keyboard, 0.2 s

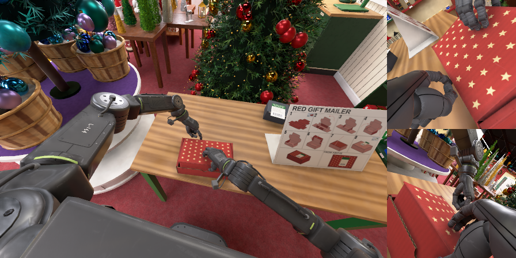R 61 577 276, -24 95 19, -36 -27 89, 52, tips 15 7 105, 17 70 105, 3 73 105, -11 68 102, -23 67 92. L -12 618 437, -8 98 -18, -99 -5 15, 0, tips 27 -65 79, 25 -93 101, 5 -34 54, -8 -32 49, -19 -32 46. Base. Head 15 52. Camera 683, 0 78 62, 100 0 0

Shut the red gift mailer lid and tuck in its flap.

R> a1 f6 s9 k3 e1 l5 z4 thumb 0 -3 0 index 0 3 0 middle 0 1 0 ring 0 3 0 little 0 3 0
